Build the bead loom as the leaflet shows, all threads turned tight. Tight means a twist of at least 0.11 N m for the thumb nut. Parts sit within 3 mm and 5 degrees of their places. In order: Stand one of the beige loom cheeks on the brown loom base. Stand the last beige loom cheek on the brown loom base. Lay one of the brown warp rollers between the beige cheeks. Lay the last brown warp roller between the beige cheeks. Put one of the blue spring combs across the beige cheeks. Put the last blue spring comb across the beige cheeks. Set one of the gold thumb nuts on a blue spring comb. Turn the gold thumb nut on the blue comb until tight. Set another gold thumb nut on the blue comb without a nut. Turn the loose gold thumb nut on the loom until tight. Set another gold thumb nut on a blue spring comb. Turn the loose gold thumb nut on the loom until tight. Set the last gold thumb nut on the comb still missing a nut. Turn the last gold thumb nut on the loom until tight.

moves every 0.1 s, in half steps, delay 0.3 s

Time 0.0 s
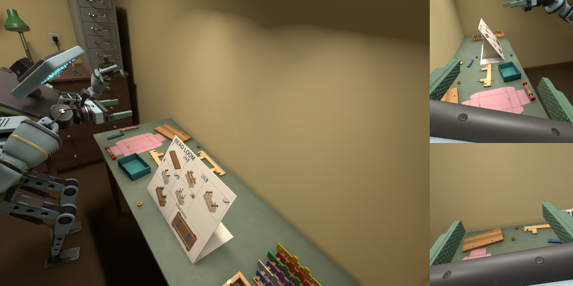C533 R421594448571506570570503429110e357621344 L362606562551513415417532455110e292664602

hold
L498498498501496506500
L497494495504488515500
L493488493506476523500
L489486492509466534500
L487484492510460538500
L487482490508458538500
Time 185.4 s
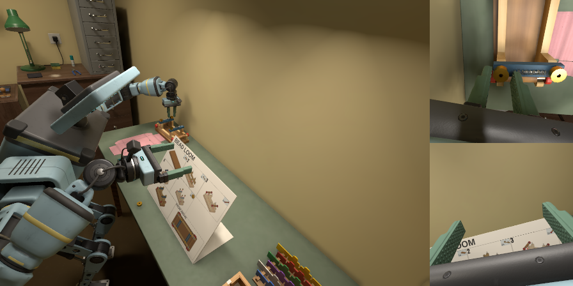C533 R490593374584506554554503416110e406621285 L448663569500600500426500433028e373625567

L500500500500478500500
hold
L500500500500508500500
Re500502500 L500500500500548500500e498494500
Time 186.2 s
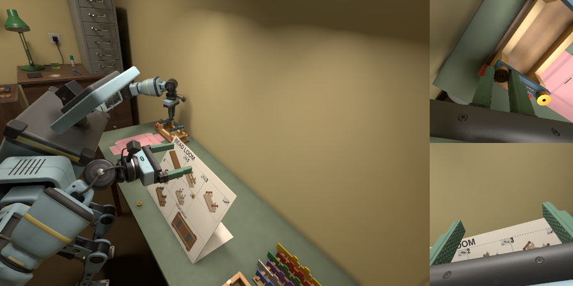C533 R490594374584506555554503416110e406622285 L448663569500600500437500422021e373625567

L500500500500612498500e498498502
L500500500500612498500
L500500500500614500500
L500500500500612500500
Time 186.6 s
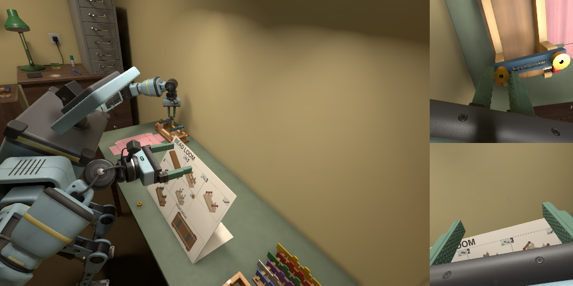C533 R490593374584506554554503416110e406621285 L448663569500600500400500496021e373626567

Re500502500 L500502500500612500500e500496500
L500502500500612500500
L500502500500604500510
L500502500500566500507
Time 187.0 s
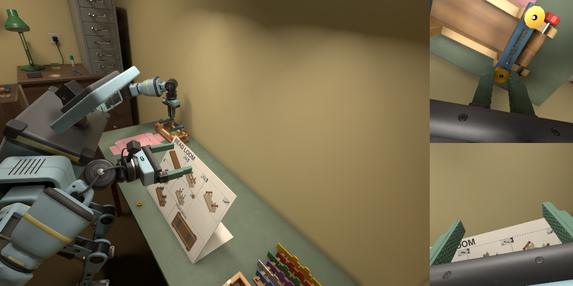C533 R490594374584506555554503416110e406622285 L448663569500600500432500573021e373626567

hold
hold
L500498500498492500500
L500498500498452500500
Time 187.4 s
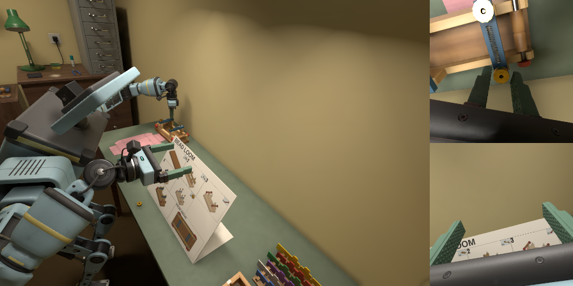C533 R490593374584506554554503416110e406622285 L448664569500600500475500597028e373626567

L500498500500410500500
L500498500502392500500e498496502
L500498500500388500500
L500500500500388500500
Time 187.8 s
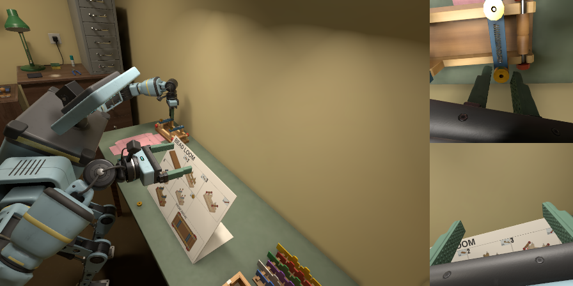C533 R490594374584506554554503416110e406622285 L448663569500600499443501582028e373626567

L500502500500388502500
Re500500500 L500500500500388500500e500494500
L500498500500388500500
L500500500500386500500
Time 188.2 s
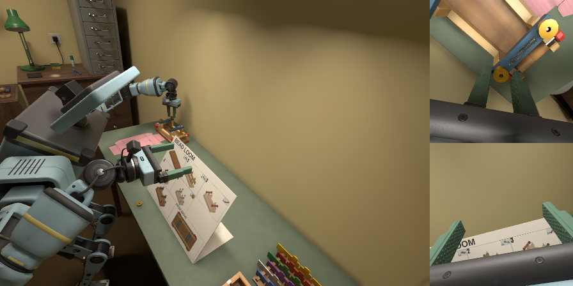C533 R490594374584506554554503416110e406621285 L448663569500600500401500511028e373626567

L500502500500386500500
L500502500500388500500
Re500502500 L500502500500396500485e498496500
L500500500500436500500
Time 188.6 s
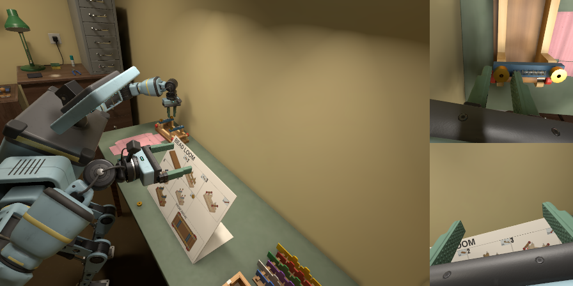C533 R490594374584506554554503416110e406621285 L448663569500600500427500432028e373626567

L500498500500478500500
hold
hold
hold
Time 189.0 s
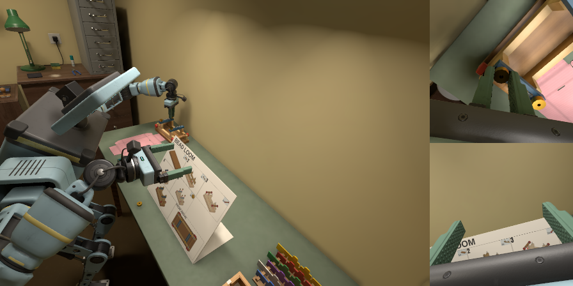C533 R490593374584506554554503416110e406622285 L448663569500600500468500405021e373625567

L500498500500500500490
L500498500500508500500
L500498500500548500500
L500498500500590500500
L500498500500608498500
L500498500500612498500e498496498
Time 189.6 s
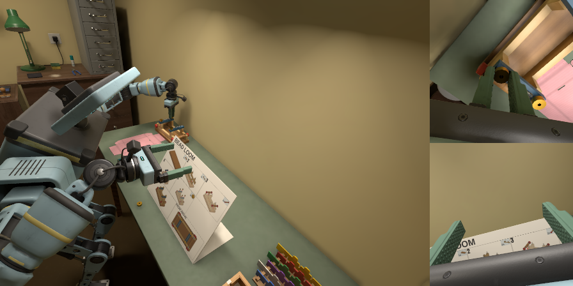C533 R490594374584506554554503416110e406622285 L448663569500600500454500411021e373625567

L500498500500612500500
L500498500500612500500
L500500500500612500500
L500500500500612500500
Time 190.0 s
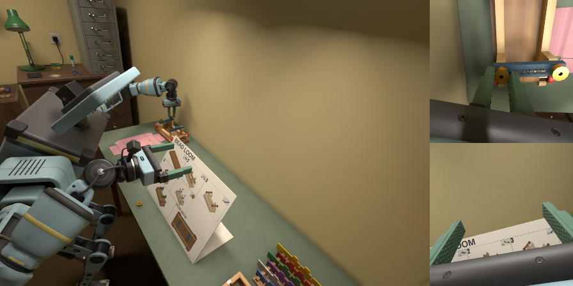C533 R490593374584506554554503416110e406621285 L448663569500600500403500475021e373625567

L500500500500612500500e498498502
L500500500500612498500
L500498500500614498500
L500498500500606500510
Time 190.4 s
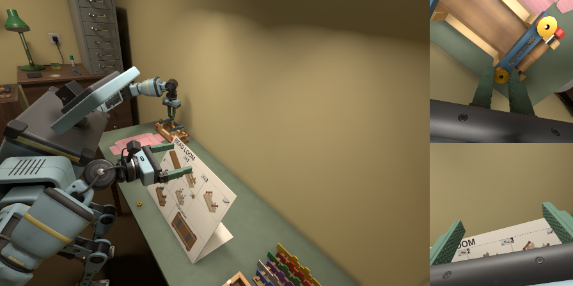C533 R490593374584506554554503416110e406621285 L448663569500600500417500556021e373626567

L500500500500564500507
L500500500500522500500
L500500500500504500500
L500500500500492500500
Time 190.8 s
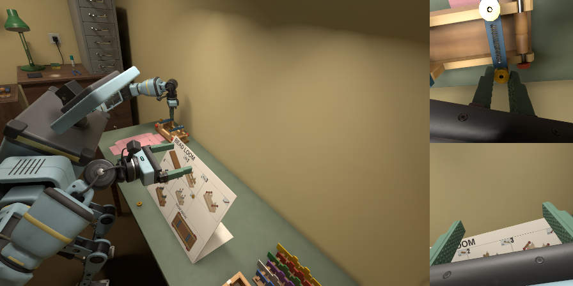C533 R490594374584506554554503416110e406621285 L448663569500600500473500596028e373626567

L500498500500452500500
Re500502500 L500498500500410500500e498492500
L500498500500392500500
L498498500500388500500
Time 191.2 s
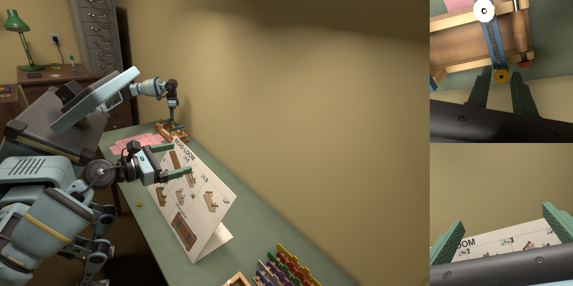C533 R490594374584506554554503416110e406621285 L448663569500600500461500592028e373626567

L498500500500388500500
L500500500498386500500
L500500500498388500500e500498498
L500500500500388502500
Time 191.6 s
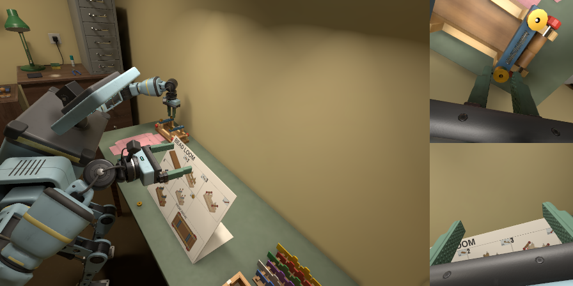C533 R490593374584506554554503416110e406622285 L447663569500600500405500532028e373626567

L500500500500388500500
L502502500500388500500e498498502
L500502500500388500500
L500502500500394500485
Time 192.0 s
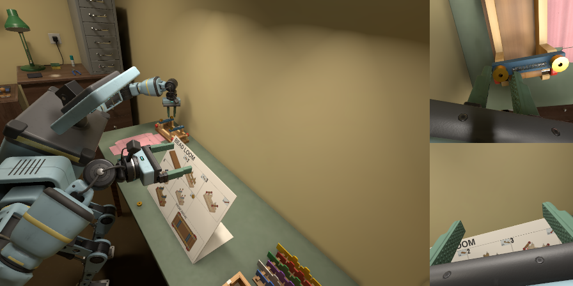C533 R490594374584506554554503416110e406621285 L448663569500600500414500450028e373626567

L500502500500434500500
hold
L500500500
L500500500500508500500
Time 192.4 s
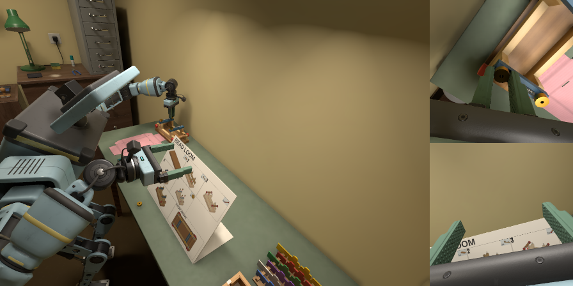C533 R490594374584506554554503416110e406621285 L448663569501600500467500406021e372626567

L500500500500546500500
L500500500500590500500
Re500502500 L500500500500608500500e500494500
L500500500500612500500
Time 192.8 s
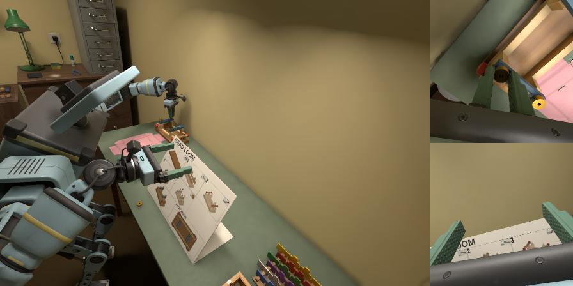C533 R490594374584506554554503416110e406621285 L448663569501600500454500411021e373626567

L500500500500612500500
L500500500500612500500
L500500500500612500500
L500500500500614498500
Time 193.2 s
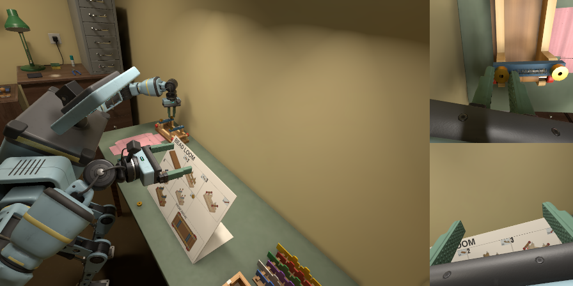C533 R490593374584506554554503416110e406621285 L448663569500600500403500475021e373625567

L500500500500614498500e498496502
L500500500500612500500
L500500500500612500500
L500500500500604500510
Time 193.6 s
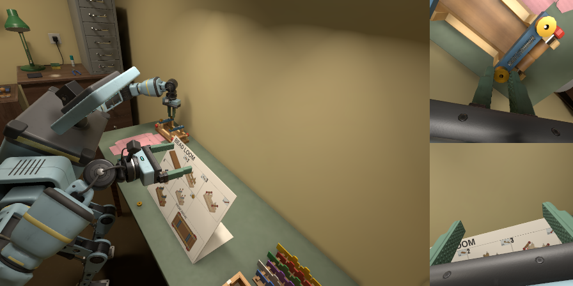C533 R490593374584506554554503416110e406621285 L448663569500600500418500557021e373626567

L500500500500566500507
hold
hold
L500500500498492500500
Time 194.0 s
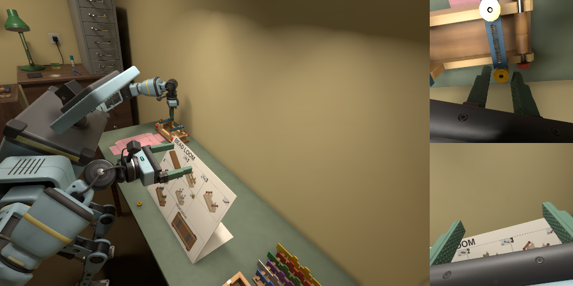C533 R490594374584506554554503416110e406621285 L448663569500600500474500596028e373626567

L500500500498452500500
L500500500500410500500e498494502
L500498500500392500500
L500496500500388500500
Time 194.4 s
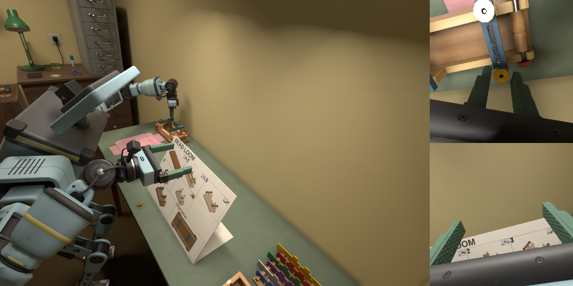C533 R490594374584506554554503416110e406621285 L448663569500600499460501592028e373626567

L498500500500388502500
L500500500500388500500
Re500502500 L500500500500388500500e498494500
L500500500500388500500
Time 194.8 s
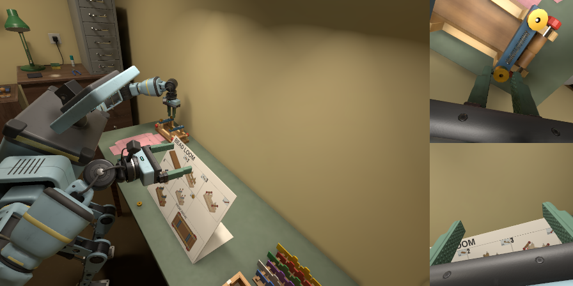C533 R490594374584506554554503416110e406621284 L448663569500600500409500542028e373626567

L500500500500388500500
L500502500500388500500
L500502500500386500500
Re500500500 L500500500500394500485e500494500
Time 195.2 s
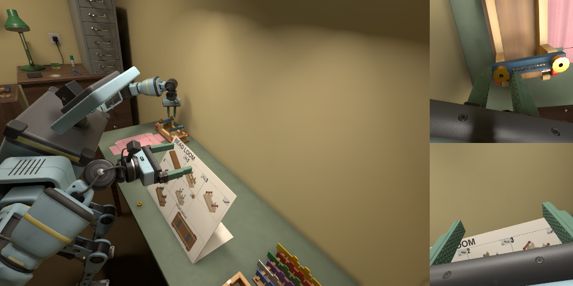C533 R490593374584506554554503416110e406621285 L448663569500600500413500450028e373625567

L500500500500434500500
hold
L500500500
L500500500500500500500
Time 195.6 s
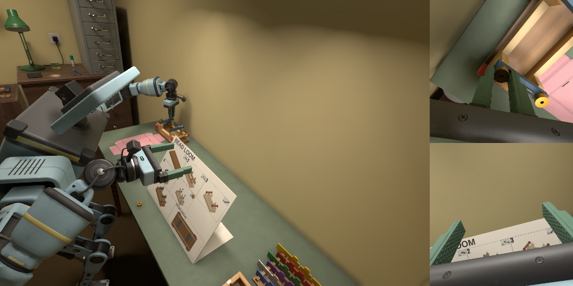C533 R490593374584506554554503416110e406621285 L448663569500600500465500406021e372625567

L500500500500500500490
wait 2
L500500500500548500500
L500500500500596500500
L500500500500610500500
L500500500500612500500
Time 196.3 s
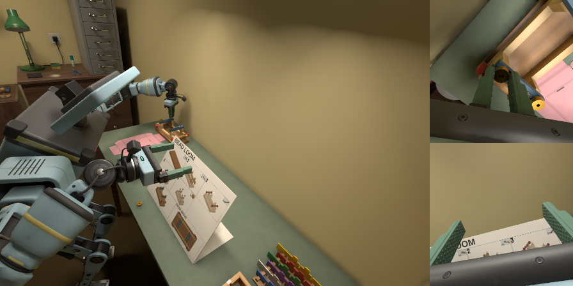C533 R490594374584506554554503416110e406621285 L448663569500600500455500411021e372625567

L500500500500612500500e500496500
L500500500500612500500
L500500500498612500500
L500500500498612500500
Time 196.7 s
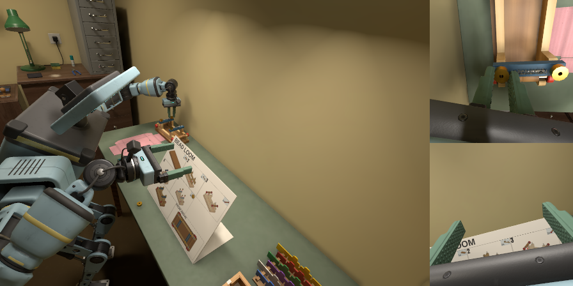C533 R490593374584506554554503416110e406621285 L448663569500600500403500475021e373626567

L500500500500612498500
L500500500500614498500
L500500500500614500500e500496502
L500500500500604500510
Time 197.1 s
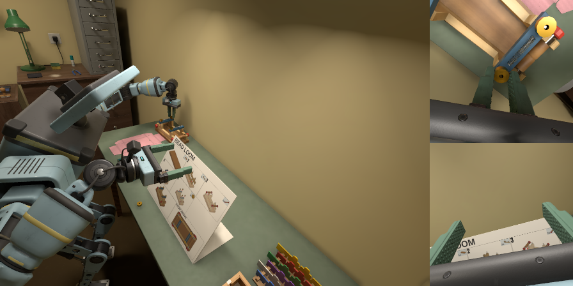C533 R490594374584506554554503416110e405621284 L448663569500600499412500547021e373626567

L500500500500564498508
L500500500500522498500
L500500500500504500500
L500500500500492500500
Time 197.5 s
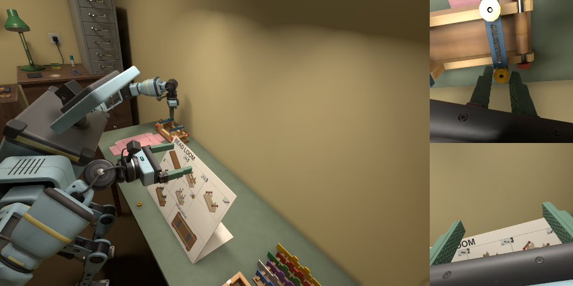C533 R490594374584506554554503416110e406621285 L448663569500600500473500596031e373626567

L500500500500452500500
L500498500500410500500
Re500502500 L500498500498392500500e500494500
L500498500498388500500
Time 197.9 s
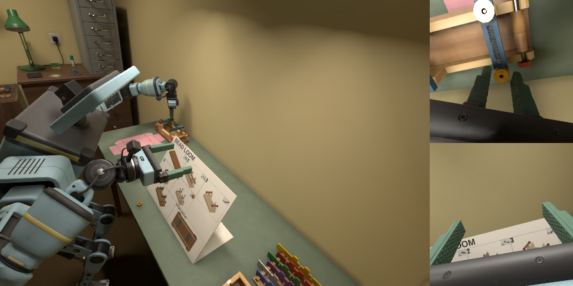C533 R490594374584506554554503416110e406621285 L448663569501600500468500595029e373626567

L500498500500386502500
L500500500500388502500
L500500500500388500500
L500500500500388500500e498498502
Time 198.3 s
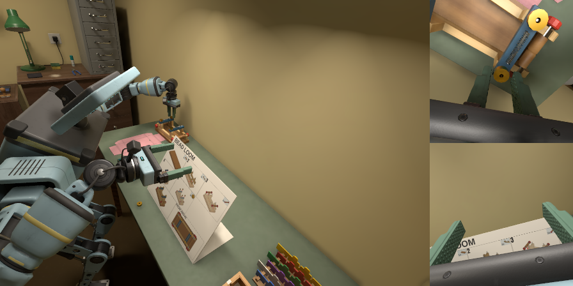C533 R490593374584506554554503416110e406621285 L448663569500600500405500532029e373625567

L500500500500388500500
L500502500500388500500
L500504500500388500500
Re500502500 L500502500500394500485e498494500
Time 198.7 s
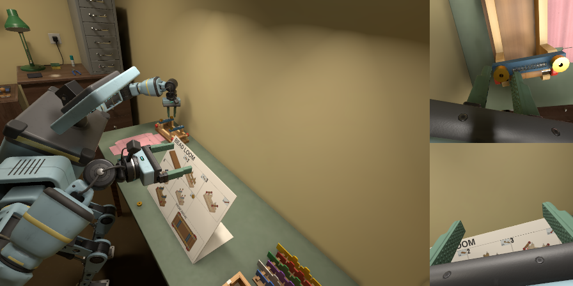C533 R490593374584506554554503416110e406621285 L448663569500600500414500450029e373625567

L500500500500434500500
L500498500500478500500
L500498500
L500498500500508500500
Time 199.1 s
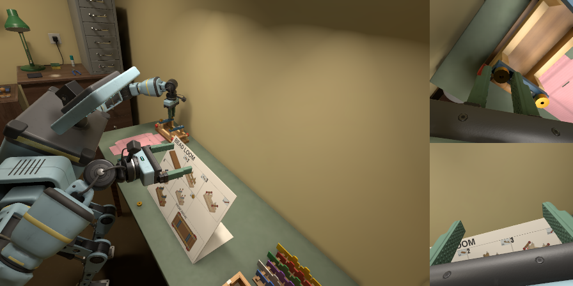C533 R490594374584507555554503416110e406622285 L448664569500600500467500406022e372625567

L500498500500548500500
L500498500500590500490
L500498500500608500500
L500498500500612500500
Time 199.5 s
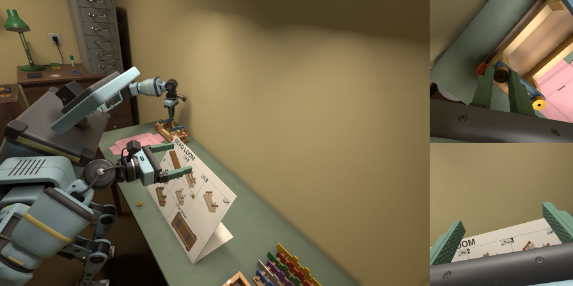C533 R490594374584506554554503416110e406621285 L448664569500600500454500411021e373625567

L500498500500612498500e500498500
L500498500500612498500
L500500500500614500500
L500500500500612500500
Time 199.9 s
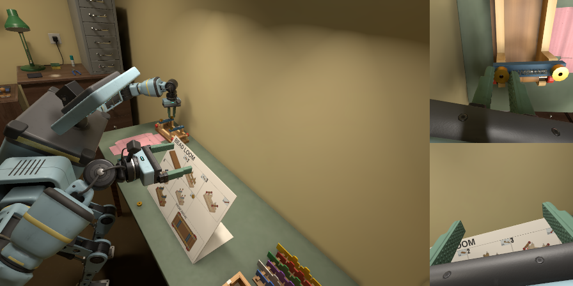C533 R490594374584506554554503416110e406621285 L448664569500600500407500464021e373626567

L500500500500612500500e500498502
L500500500500612500500
L500500500500612498500
L500500500498604498510
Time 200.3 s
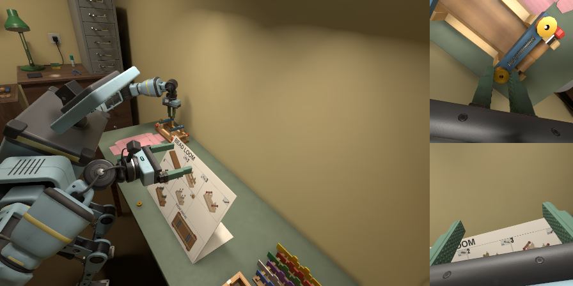C533 R490594374584506554554503416110e406621285 L448664569500600500417500556021e373626567

L500500500498566500507
L500500500500524500500
hold
L500500500500492500500
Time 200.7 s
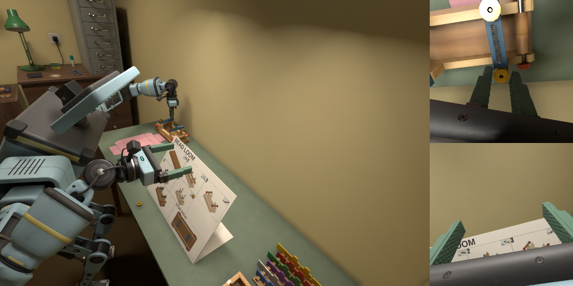C533 R490594374584506554554503416110e406621285 L448664569500600499474501596028e373626567

Re500500500 L500498500500452500500e498492500
L500498500500410500500
L500498500500392500500
L500498500500388500500
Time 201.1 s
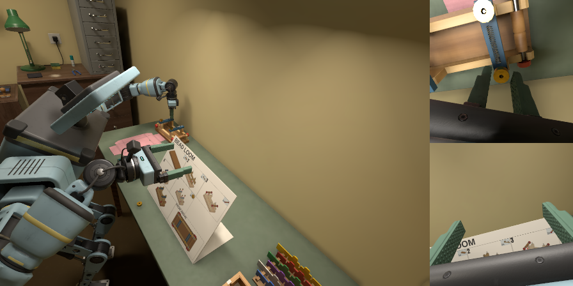C533 R490594374584506554554503416110e406621285 L448664569500600500461500592028e373626567

L500500500498386500500
Re500502500 L500500500498386500500e500494500
L500500500500388502500
L500498500500388502500
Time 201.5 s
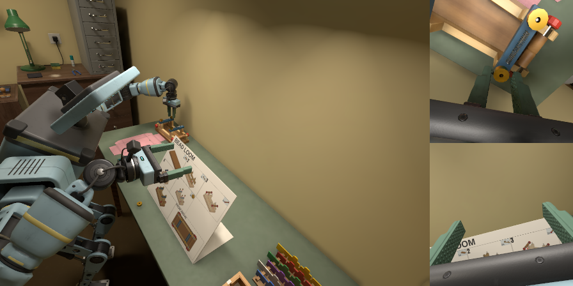C533 R490594374584506554554503416110e406621285 L448663569501600500409501542028e373626567

L500500500500388500500
L500502500500388500500
L500502500500388500500e498498498
L500502500500396500485
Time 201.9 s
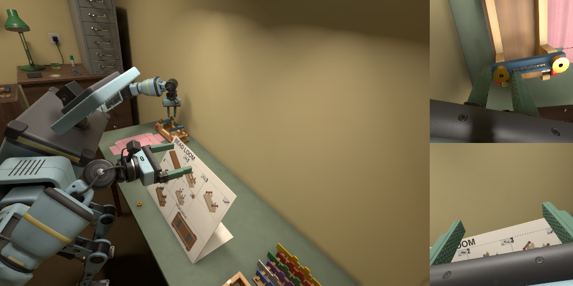C533 R490594374584506554554503416110e406621285 L448663569500600500414500450028e373626567

L500500500500434500500
hold
hold
L500500500500500500500
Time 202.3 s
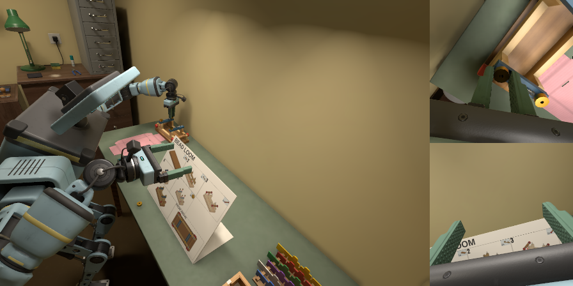C533 R490594374584506554554503416110e406621285 L448663569500600500467500406021e373625567

hold
L498500500500500500490
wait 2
L500500500
hold
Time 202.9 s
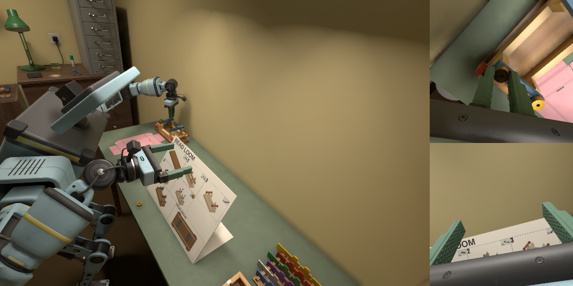C533 R490594374584506554554503416110e406621285 L448663569501600500468500405021e372626567

hold
L500500500500548500500
L500500500500594500500
L500502500500610500500e500498502
L500502500500612500500
L500502500500614500500
L500502500500612500500
